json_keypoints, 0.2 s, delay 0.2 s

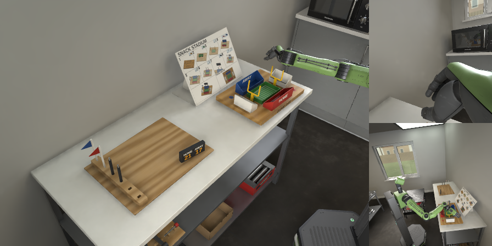R 478 -717 1006, 55 -49 -68, -46 -86 24, 22, tips 15 28 124, 21 65 126, 4 65 125, -12 66 121. Base. Camera 808 954 1917, 7 -76 -65, -100 -8 0
{"arm": {"points": [412.0, -658.7, 1088.0, 487.5, -699.1, 1001.3, 468.3, -734.9, 1011.4], "thumb": [15.2, 28.3, 124.4], "index": [21.1, 65.0, 125.6], "middle": [3.8, 65.3, 125.4], "ring": [-12.3, 66.0, 121.3]}, "base": [0.0, 0.0, 0.000]}

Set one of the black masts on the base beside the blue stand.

{"arm": {"points": [431.2, -664.5, 1090.6, 515.4, -696.7, 1008.5, 499.7, -734.8, 1018.4], "thumb": [15.3, 27.8, 124.4], "index": [21.1, 65.1, 125.6], "middle": [3.9, 65.4, 125.4], "ring": [-12.3, 66.3, 121.3]}, "base": [0.2, 0.0, 0.000]}
